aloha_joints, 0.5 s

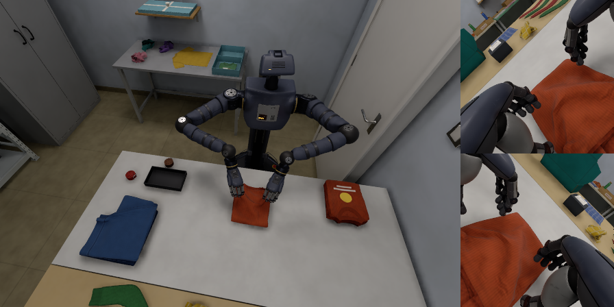R joints 82 51 -86 114 57 -59 51, 551 -137 900, 3 8 -100, 94 34 6, 56, tips 15 12 124, 21 82 125, 4 82 125, -13 82 122, -28 85 110. L joints 103 28 -112 105 58 -49 73, 564 17 901, 3 -8 -100, -93 37 -6, 56, tips 15 -11 124, 21 -82 125, 4 -82 125, -13 -83 122, -28 -85 109. Torso joints 620. Base. Camera 1126 -149 1908, -63 -4 -78, -9 100 2
[1.800, 0.489, -1.955, 1.832, 1.020, -0.857, 1.279, 0.58, 0.015, -0.011, 0.124, 0.021, -0.082, 0.125, 0.004, -0.082, 0.125, -0.013, -0.083, 0.122, -0.028, -0.085, 0.109, 1.426, 0.890, -1.497, 1.982, 0.991, -1.032, 0.897, 0.58, 0.015, 0.012, 0.124, 0.021, 0.082, 0.125, 0.004, 0.082, 0.125, -0.013, 0.082, 0.122, -0.028, 0.085, 0.110, 0.620, 0.000, 0.000, 0.000]

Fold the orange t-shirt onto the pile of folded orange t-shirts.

[1.747, 0.338, -1.930, 1.423, 1.324, -0.820, 0.954, 0.58, 0.015, -0.011, 0.124, 0.021, -0.082, 0.125, 0.004, -0.082, 0.125, -0.013, -0.082, 0.122, -0.028, -0.085, 0.109, 1.445, 0.717, -1.482, 1.597, 1.200, -1.011, 0.612, 0.59, 0.015, 0.012, 0.124, 0.021, 0.082, 0.125, 0.004, 0.083, 0.125, -0.013, 0.083, 0.122, -0.027, 0.085, 0.110, 0.622, 0.000, 0.000, 0.000]
